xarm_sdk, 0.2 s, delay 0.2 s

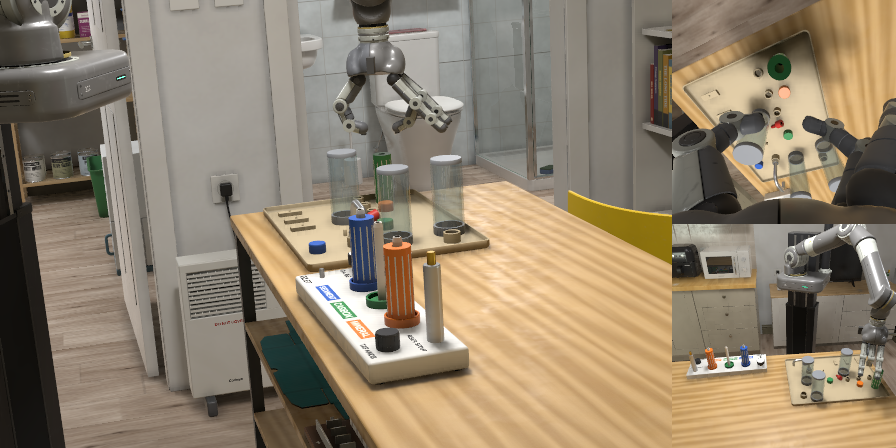R 513 490 159, 1 0 -100, 100 5 1, 47, tips 0 -36 158, 30 125 157, 0 34 160, -30 122 159. Base. Camera 951 -1618 534, -24 94 -25, 97 23 -7
arm.set_servo_cartesian([513.4, 490.3, 159.1, 179.5, 0.1, 92.6])
arm.set_gripper_position(261)
arm.move_thumb(0.0, -36.4, 158.0)
arm.move_index(30.3, 124.7, 156.8)
arm.move_middle(0.0, 33.6, 160.1)
arm.move_ring(-30.3, 122.0, 159.4)
base.move(0.0, 0.0, 0.0)

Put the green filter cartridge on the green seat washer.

arm.set_servo_cartesian([505.2, 545.8, 141.7, 179.3, -0.4, 92.7])
arm.set_gripper_position(260)
arm.move_thumb(0.0, -36.6, 158.0)
arm.move_index(30.3, 124.8, 156.7)
arm.move_middle(0.0, 33.2, 160.2)
arm.move_ring(-30.3, 125.7, 155.8)
base.move(-0.1, 0.0, 0.0)
